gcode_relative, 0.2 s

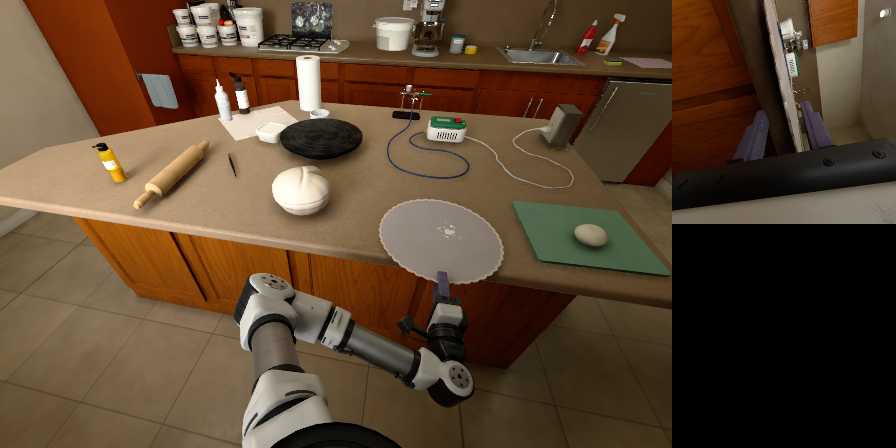R 672 -245 915, 98 -18 0, 0 0 100, 40. Base. Head 0 42. Camera 254 0 1479, 74 0 -67, 0 -100 0

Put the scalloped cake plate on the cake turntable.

G91 G1 X22.4 Y-4.4 Z1.7
